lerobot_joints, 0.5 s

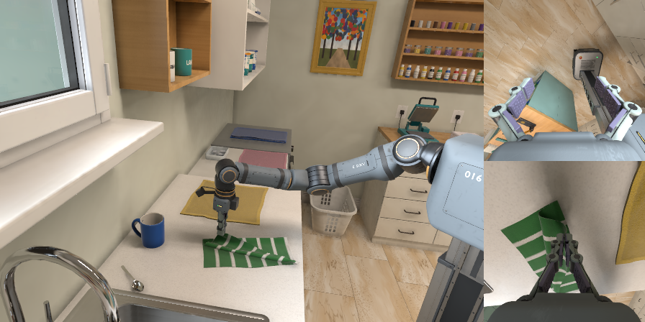R joints 31 49 64 39 -100 33, 494 -586 54, 1 -6 -100, -81 -59 3, 2. L joints 4 146 110 145 -77 12, 401 336 357, 0 0 -100, 0 -100 0, 106. Torso joints 774. Camera 1002 174 690, -56 -74 -38, -81 59 6
{"right_j1.pos": 31.2, "right_j2.pos": 49.3, "right_j3.pos": 63.5, "right_j4.pos": 38.6, "right_j5.pos": -100.5, "right_j6.pos": 33.2, "right_grip.pos": 2, "left_j1.pos": 4.0, "left_j2.pos": 145.7, "left_j3.pos": 110.4, "left_j4.pos": 144.7, "left_j5.pos": -77.2, "left_j6.pos": 11.6, "left_grip.pos": 100, "t1.pos": 774.0}

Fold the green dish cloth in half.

{"right_j1.pos": 46.9, "right_j2.pos": 27.3, "right_j3.pos": 54.3, "right_j4.pos": -0.6, "right_j5.pos": -102.5, "right_j6.pos": 32.4, "right_grip.pos": 0, "left_j1.pos": 4.2, "left_j2.pos": 145.4, "left_j3.pos": 110.5, "left_j4.pos": 144.5, "left_j5.pos": -77.3, "left_j6.pos": 11.8, "left_grip.pos": 100, "t1.pos": 774.1}
